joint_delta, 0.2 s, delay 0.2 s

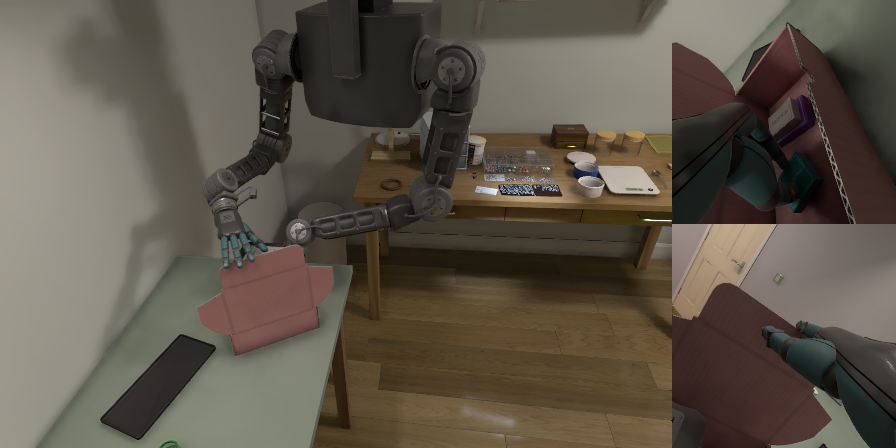R joints -17 19 -5 121 55 -50 -42, 438 -140 224, 30 30 -91, 63 65 42, 49, tips 69 88 87, 34 147 92, 6 157 98, -23 148 93. L joints 6 -1 -61 78 -36 -65 41, 380 -78 31, 15 32 -93, -91 42 -1, 8, tips 14 -30 124, 15 -63 125, 6 -44 74, -10 -40 66. Torso joints 604. Base. Camera 1095 532 925, -71 -43 -55, -47 88 -7

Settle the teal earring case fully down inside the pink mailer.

R447521523476619568387499t500500500i500500501m500500500r500500501 L498502500497501503503500t504499500i500499500m500500501r500500501 B500500500
